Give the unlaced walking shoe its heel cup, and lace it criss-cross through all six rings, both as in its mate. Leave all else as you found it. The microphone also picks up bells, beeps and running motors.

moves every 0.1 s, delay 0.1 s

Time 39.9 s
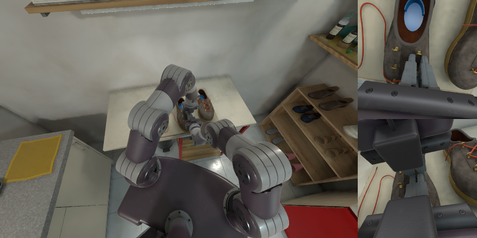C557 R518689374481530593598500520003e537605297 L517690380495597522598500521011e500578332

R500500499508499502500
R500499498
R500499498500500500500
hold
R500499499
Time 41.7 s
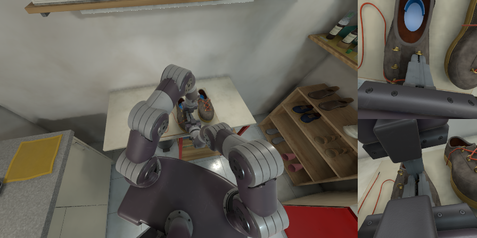C557 R518689374480521596598500521009e537611298 L517690380495597522598500521002e500578332

R503490482495500499540 L500496498513500503500
R503490482494500499540 L501494499519500505500
R503491486495500499511 L501493498522500505500
R501493494496500499500 L501492501519500504500
R498492504 L500492506513500502500
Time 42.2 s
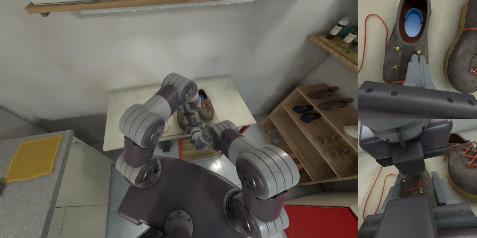C557 R520685367480529594598500521056e538602294 L517689380490589544598501521002e500580322

R495491512 L498491510504500500500
R494490515 L497491511498500499500
R493490515 L496491511491500499500
R494490516 L494492512485500498500
R495493518 L493493513480500496500
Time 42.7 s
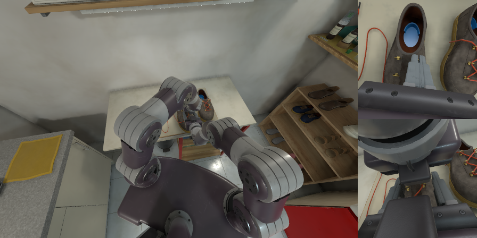C557 R517681373480531593598500521056e537598295 L516685385489587549598500521002e499579322

R495497521 L492493514479500495500
R495498522 L495493513480500495500
R496498519 L497493510483500495500
R497498514 L499494505488501496500
R498499510
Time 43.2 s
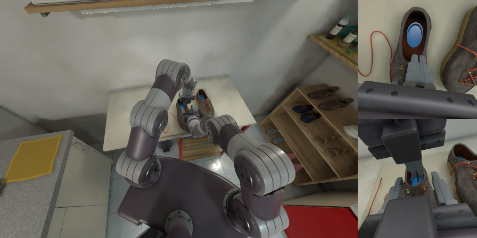C557 R515680383480531593598500521056e537600298 L513682391496599515598501522002e495576337

R499498506
hold
L501498499
R500499499
hold
R500499499500500500460
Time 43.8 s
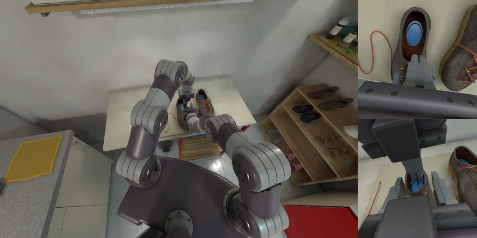C557 R514680387480531593598500521056e537602300 L513681392498599511598500521002e494577339

R499499498501500500460
R499499498501500500460
R500499498500500500487
hold
R500499499500500500490
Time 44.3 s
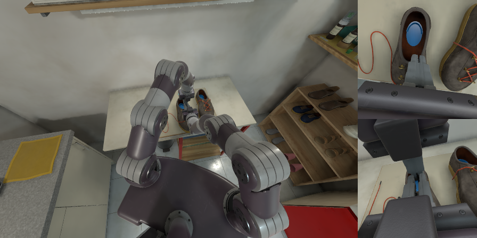C557 R513680387480531593598500521010e536602300 L513681392498599511598500521002e494577339

hold
hold
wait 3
L501499499500500500524
hold
hold
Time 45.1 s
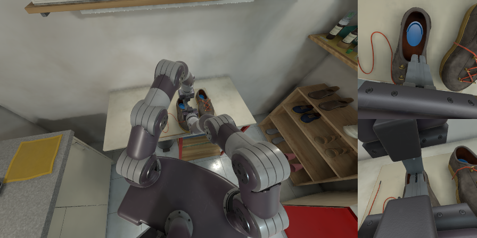C557 R513680387481531593598500520003e536602300 L513681393498599511598500520011e494577339

hold
R499499496499500500500 L498499496499499500500
R497500491497499499500 L494500493498499499500
R493502484495498499500 L489502490497498499500
R489505478492498498500e495490489 L485504486496498499500
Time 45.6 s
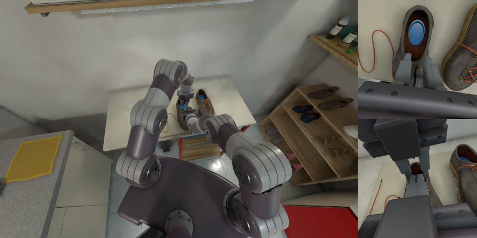C557 R512680385480534592598500522003e536601299 L511682391498600509598500522026e493577339

R488507478490498498500 L486506486496498499500
R491509483491498498500 L490509491
R495511490493499499500 L495510495499499500500
R498509497496500499500 L499509498
R500506499497500499500 L501505499
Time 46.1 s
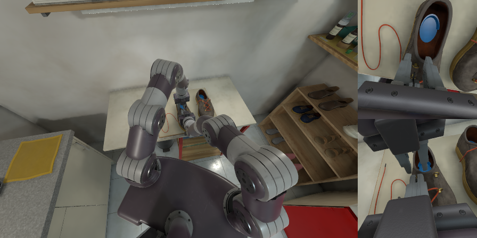C557 R508685377479547586597500524003e534597296 L506686387499600504597500524026e491577340

hold
hold
hold
hold
R501500500 L500500499500500500485
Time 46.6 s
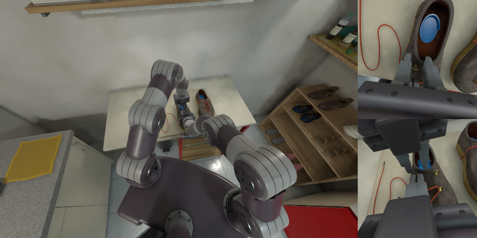C557 R508686377479549585597500524003e533597297 L506687387499600504597500524026e491578341

R501501502 L500502499
R500501503502500501500 L500503499
R499500505503500501500 L500503499
R499501506505500501500 L500502499
R498500506507500502500 L500502499
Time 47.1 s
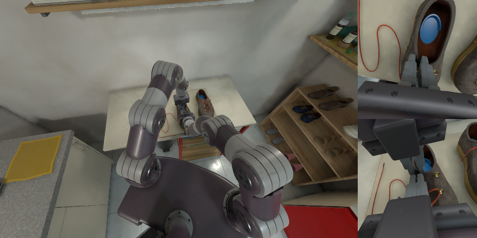C557 R507687379479546586597500524003e533599297 L506689387499600504597500524011e491579341

R499500504507500502500
R499499503506500502500
R500499501
hold
hold
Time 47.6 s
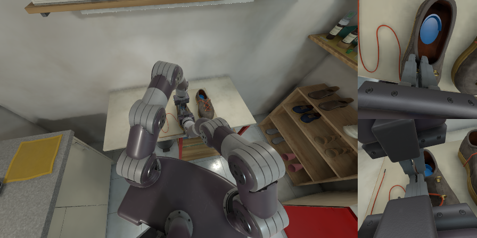C557 R507688382478538590597501524003e533605298 L506690387499600504597500524011e491580341

L501499498500500500489
hold
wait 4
R500499499501500500500
R500499499501500500510
R500499499500500500507
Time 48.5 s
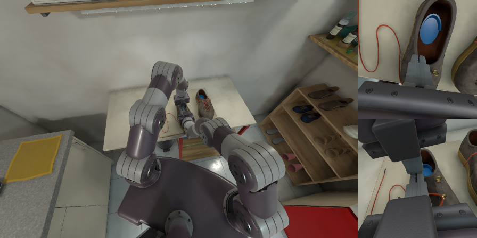C557 R507688382478538590597500524003e533605298 L506690387499600504597500524002e491580341

R501499499500500500500
R502497496
R502495491500500500540 L500499500
R503490485500500500540 L499498503502500501500
R505486481501500500532 L498497507504500501500
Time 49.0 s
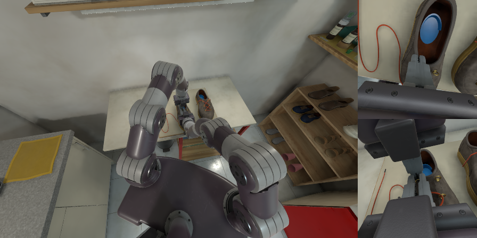C557 R507687380478538590597500524024e533604298 L506690387499600503597500524002e491580341

R508483479 L496493511507500502500
R512482479 L494489514509500503500
R523483482 L492484516511500503500
R533485485 L489480516511500503500
R540486487 L486476521512500503500
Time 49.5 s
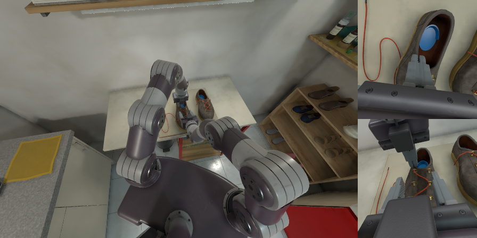C557 R513679371477537590597500524056e537594292 L503686393496599516597500524002e490578340

R542487489 L485476527513500503500
R535490491 L484476531513500503500
R525493493 L482476534513500504500
R512496496 L481476536513500504500
R504498498 L481476535513500504500
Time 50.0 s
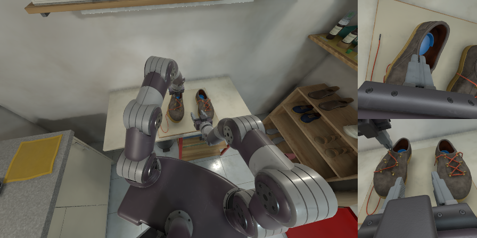C557 R530673366477537590597501524056e548587290 L494675409491592538597500524002e486574339

L481476535513500503500
L481476535514500503500
L481476535514499504500
L483477534513500504500
L485482530511500503500
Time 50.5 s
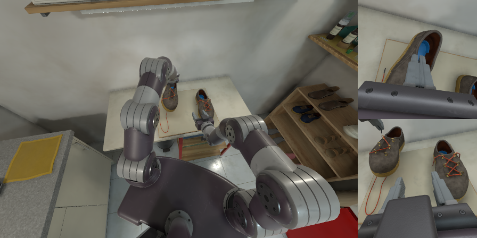C557 R532673366477537590597500524056e549586289 L485665428485580558597500524003e481576340

L488493523509500502500
L495515509503500501500
L502534497498500499500
L507547489494500499500
L509550487493500498500
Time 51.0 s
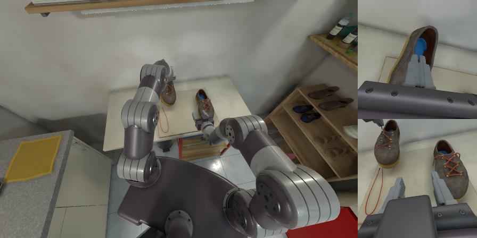C557 R532673366477537590597500524056e549586289 L480669437484574565597500524003e480585344

L509549486493500498500
L509554482491500498500
L508553484491500498500
L502498499500500500500 B500500500
L504494499
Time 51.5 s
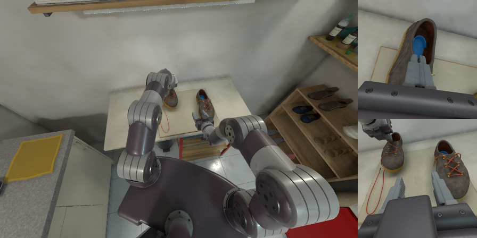C557 R532673366478537590597500524056e550587291 L483685438484578561597501524003e483597350

hold
hold
hold
hold
hold
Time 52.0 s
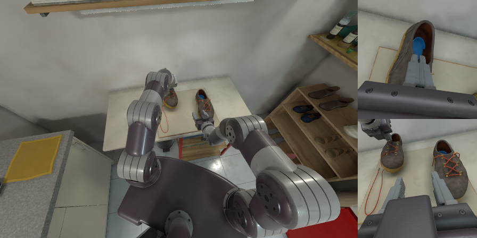C557 R531673365477537590597500524056e548586289 L482683437484577561597501524003e480595348

hold
hold
hold
hold
hold
